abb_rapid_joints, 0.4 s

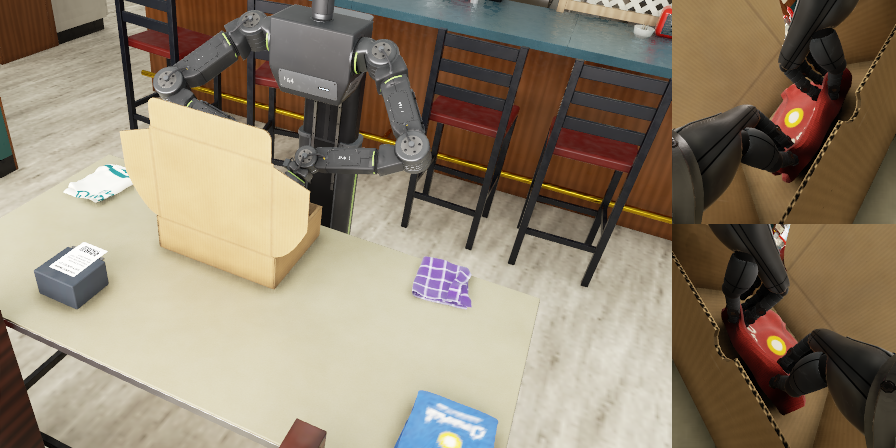R joints 54 38 -96 116 7 -61 76, 443 -42 60, 13 5 -99, 91 39 14, 2, tips 14 29 105, 19 44 106, 6 44 107, -11 40 102, -24 41 92. L joints 52 41 -93 117 8 -58 72, 444 53 60, 13 -6 -99, -90 42 -14, 2, tips 13 -28 106, 19 -42 106, 2 -43 107, -11 -41 103, -23 -41 92. Torso joints 789. Base. Camera 1674 691 1031, -77 -27 -58, -39 91 9
T_ROB_R: MoveAbsJ [54.3,38.4,-95.7,116.3,7.4,-61.2,76.1], vmax, fine, tool0;
T_ROB_R: g_MoveTo 2.3;
T_ROB_R: Set_thumb [14.2,28.7,105.1];
T_ROB_R: Set_index [19.1,43.6,105.9];
T_ROB_R: Set_middle [5.8,43.6,106.7];
T_ROB_R: Set_ring [-11.2,40.3,102.4];
T_ROB_R: Set_little [-24.1,41.0,92.1];
T_ROB_L: MoveAbsJ [52.3,41.1,-93.2,116.7,7.8,-58.0,72.4], vmax, fine, tool0;
T_ROB_L: g_MoveTo 2.1;
T_ROB_L: Set_thumb [13.0,-27.7,105.7];
T_ROB_L: Set_index [18.7,-42.3,105.6];
T_ROB_L: Set_middle [2.5,-42.7,106.6];
T_ROB_L: Set_ring [-10.6,-40.8,103.2];
T_ROB_L: Set_little [-23.2,-40.8,92.2];
Set_torso [789.3];
Set_base [0.0,0.0,0.0];

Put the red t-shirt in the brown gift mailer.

T_ROB_R: MoveAbsJ [54.4,38.6,-95.7,116.4,7.5,-61.2,76.0], vmax, fine, tool0;
T_ROB_R: g_MoveTo 43.4;
T_ROB_R: Set_thumb [12.1,10.4,104.1];
T_ROB_R: Set_index [17.2,68.2,104.5];
T_ROB_R: Set_middle [2.6,65.8,104.5];
T_ROB_R: Set_ring [-11.0,64.7,102.6];
T_ROB_R: Set_little [-23.7,66.5,92.5];
T_ROB_L: g_MoveTo 44.1;
T_ROB_L: Set_thumb [12.6,-10.6,103.6];
T_ROB_L: Set_index [17.3,-68.1,104.3];
T_ROB_L: Set_middle [3.1,-65.6,104.6];
T_ROB_L: Set_ring [-11.0,-64.0,102.7];
T_ROB_L: Set_little [-23.8,-65.4,92.6];
